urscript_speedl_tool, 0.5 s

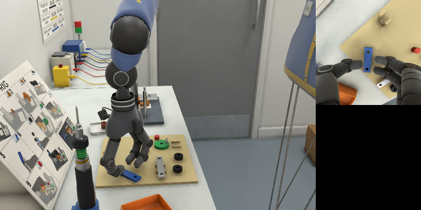R -87 489 752, 1 100 0, 61 0 79, 27, tips 0 -26 158, 15 24 160, -15 24 160. Camera 520, 0 38 93, 100 1 0

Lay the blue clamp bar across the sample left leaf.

speedl(in_tool([-0.001, -0.001, 0.029, 0.00, 0.00, 0.00]), a=5)
rq_move(210)
set_thumb([0.000, 0.000, 0.000])
set_index([0.000, 0.000, 0.000])
set_middle([0.000, 0.000, 0.000])
